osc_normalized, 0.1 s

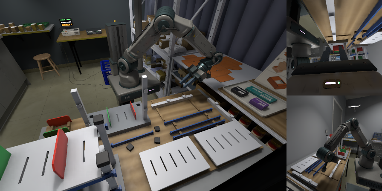R 391 229 969, -9 -76 -64, 99 -11 0, 30. Base. Camera 881 -272 1420, -70 33 -63, 44 90 -1

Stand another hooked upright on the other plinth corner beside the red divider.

[0.000, -0.003, -0.049, 0.000, 0.000, 0.000, 0.46, 0.000, 0.000, 0.000]
